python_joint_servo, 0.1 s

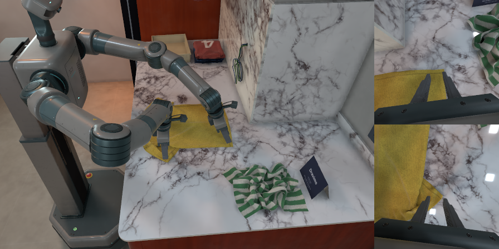R joints 104 49 -118 124 89 -65 73, 497 -231 53, 0 8 -100, 0 -100 -8, 42. L joints 90 -17 -113 40 86 -68 -117, 787 -147 47, 37 8 -93, 5 -100 -7, 38. Torso joints 739. Base. Camera 551 -1078 959, 4 75 -66, 100 -6 -1
right.servo_j([1.808, 0.851, -2.068, 2.158, 1.550, -1.143, 1.269])
right.gripper.move(0.042)
left.servo_j([1.575, -0.298, -1.967, 0.692, 1.504, -1.187, -2.037])
left.gripper.move(0.038)
torso.move(0.739)
base.move(0.000, 0.000, 0.000)

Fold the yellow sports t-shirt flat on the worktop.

right.servo_j([1.798, 0.848, -2.070, 2.144, 1.539, -1.136, 1.261])
left.servo_j([1.560, -0.322, -1.971, 0.653, 1.494, -1.180, -2.088])
